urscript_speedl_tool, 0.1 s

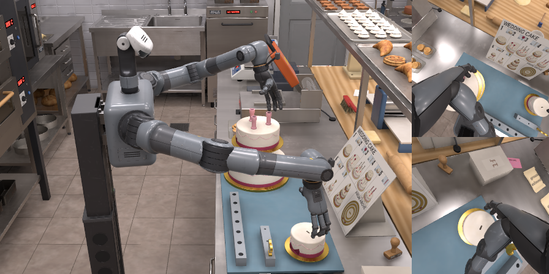R 349 976 1349, -18 84 52, 33 55 -77, 96, tips 17 -37 106, 32 130 106, 6 131 107, -20 131 104. L 247 735 1764, -9 69 -72, -49 -66 -57, 96, tips 17 37 106, 32 -130 106, 6 -131 107, -20 -130 104. Base. Camera 1138, -1 45 89, 100 2 0

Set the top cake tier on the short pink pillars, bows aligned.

speedl(in_tool([-0.003, 0.169, 0.086, 0.10, 0.07, 0.19]), a=5) # right
rq_move(0) # right
set_thumb([0.000, 0.000, 0.000]) # right
set_index([0.000, 0.000, 0.000]) # right
set_middle([0.000, 0.000, 0.000]) # right
set_ring([0.000, 0.000, 0.000]) # right
speedl(in_tool([0.072, 0.011, 0.221, -0.21, 0.38, -0.54]), a=5) # left
rq_move(0) # left
set_thumb([0.000, 0.000, 0.000]) # left
set_index([0.000, 0.000, 0.000]) # left
set_middle([0.000, 0.000, 0.000]) # left
set_ring([0.000, 0.000, 0.000]) # left
set_base([0.000, 0.000, 0.00])
